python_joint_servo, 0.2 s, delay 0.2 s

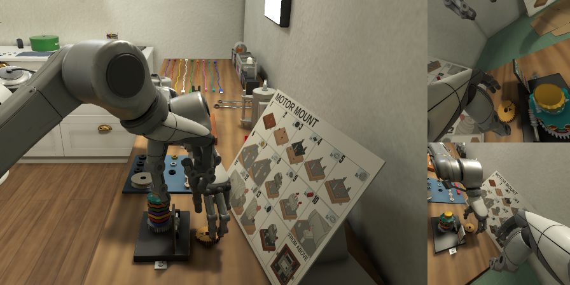R joints 74 64 -36 104 93 -81 11, 662 -217 223, 2 2 -100, 68 73 3, 50, tips 13 17 133, 25 84 135, 7 84 135, -11 44 71. L joints 79 37 -63 100 72 -62 24, 677 -53 54, 1 -2 -100, -56 83 -2, 83, tips 11 -1 134, 26 -101 135, 7 -101 135, -11 -43 71. Torso joints 540. Base. Camera 774 -746 536, -11 91 -40, 99 13 2
right.servo_j([1.300, 1.116, -0.637, 1.820, 1.629, -1.411, 0.184])
right.gripper.move(0.050)
right.move_thumb(0.013, 0.017, 0.133)
right.move_index(0.025, 0.084, 0.135)
right.move_middle(0.007, 0.084, 0.135)
right.move_ring(-0.011, 0.044, 0.071)
left.servo_j([1.381, 0.640, -1.108, 1.737, 1.254, -1.073, 0.423])
left.gripper.move(0.083)
left.move_thumb(0.011, -0.001, 0.134)
left.move_index(0.026, -0.101, 0.135)
left.move_middle(0.007, -0.101, 0.135)
left.move_ring(-0.011, -0.043, 0.071)
torso.move(0.540)
base.move(0.000, 0.000, 0.000)

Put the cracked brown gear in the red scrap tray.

right.servo_j([1.304, 1.113, -0.638, 1.822, 1.626, -1.412, 0.190])
right.move_index(0.026, 0.083, 0.135)
right.move_ring(-0.011, 0.044, 0.070)
left.servo_j([1.381, 0.644, -1.106, 1.738, 1.258, -1.074, 0.419])
left.gripper.move(0.084)
left.move_thumb(0.010, -0.001, 0.134)
left.move_ring(-0.011, -0.044, 0.071)
